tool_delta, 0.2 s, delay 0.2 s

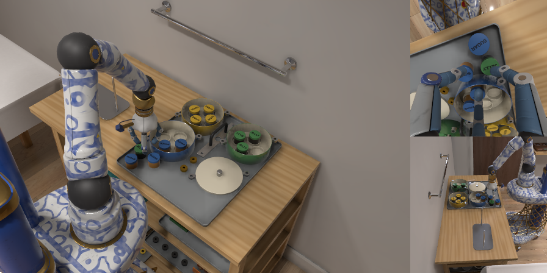R -154 1035 966, -2 100 -3, -6 3 100, 51, tips 0 -33 146, 29 16 146, -29 17 146. Base. Camera 1121, 4 71 70, 100 -5 0

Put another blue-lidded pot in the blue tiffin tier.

R549472520497498529499t500500500i500500500m500500500 B500500500
